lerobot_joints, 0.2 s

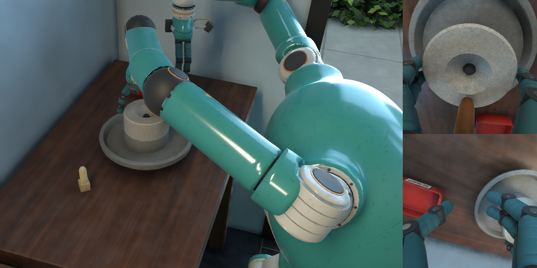R joints 82 97 -28 117 -71 105 120, 414 -343 985, 1 0 -100, -30 95 0, 46, tips 0 -32 145, 12 31 147, -12 31 147. L joints 139 8 -93 53 -60 86 64, 473 -183 918, -6 1 -100, 99 -12 -6, 126, tips 0 74 146, 12 -70 147, -12 -69 147. Torso joints 375. Base. Camera 222 827 1660, 8 -79 -61, -99 -15 6
{"right_j1.pos": 81.6, "right_j2.pos": 97.4, "right_j3.pos": -28.4, "right_j4.pos": 116.9, "right_j5.pos": -71.1, "right_j6.pos": 105.3, "right_j7.pos": 119.7, "right_grip.pos": 36, "right_thumb_x.pos": 0.0, "right_thumb_y.pos": -32.0, "right_thumb_z.pos": 145.3, "right_index_x.pos": 11.5, "right_index_y.pos": 30.8, "right_index_z.pos": 146.6, "right_middle_x.pos": -11.5, "right_middle_y.pos": 30.8, "right_middle_z.pos": 146.6, "left_j1.pos": 139.2, "left_j2.pos": 8.4, "left_j3.pos": -92.7, "left_j4.pos": 53.1, "left_j5.pos": -60.2, "left_j6.pos": 85.6, "left_j7.pos": 63.7, "left_grip.pos": 100, "left_thumb_x.pos": 0.0, "left_thumb_y.pos": 73.9, "left_thumb_z.pos": 145.7, "left_index_x.pos": 11.5, "left_index_y.pos": -69.5, "left_index_z.pos": 146.7, "left_middle_x.pos": -11.5, "left_middle_y.pos": -69.5, "left_middle_z.pos": 146.7, "t1.pos": 374.5, "forward.pos": 0.0, "left.pos": 0.0, "turn_left.pos": 0.0}

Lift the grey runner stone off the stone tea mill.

{"right_j1.pos": 81.6, "right_j2.pos": 97.4, "right_j3.pos": -28.4, "right_j4.pos": 116.9, "right_j5.pos": -71.1, "right_j6.pos": 105.3, "right_j7.pos": 119.7, "right_grip.pos": 37, "right_thumb_x.pos": 0.0, "right_thumb_y.pos": -31.9, "right_thumb_z.pos": 145.3, "right_index_x.pos": 11.5, "right_index_y.pos": 31.1, "right_index_z.pos": 146.6, "right_middle_x.pos": -11.5, "right_middle_y.pos": 31.1, "right_middle_z.pos": 146.6, "left_j1.pos": 139.0, "left_j2.pos": 8.4, "left_j3.pos": -92.7, "left_j4.pos": 53.2, "left_j5.pos": -60.3, "left_j6.pos": 85.4, "left_j7.pos": 63.7, "left_grip.pos": 94, "left_thumb_x.pos": 0.0, "left_thumb_y.pos": 69.9, "left_thumb_z.pos": 145.7, "left_index_x.pos": 11.5, "left_index_y.pos": -64.5, "left_index_z.pos": 146.7, "left_middle_x.pos": -11.5, "left_middle_y.pos": -64.5, "left_middle_z.pos": 146.7, "t1.pos": 374.6, "forward.pos": 0.0, "left.pos": 0.0, "turn_left.pos": 0.0}
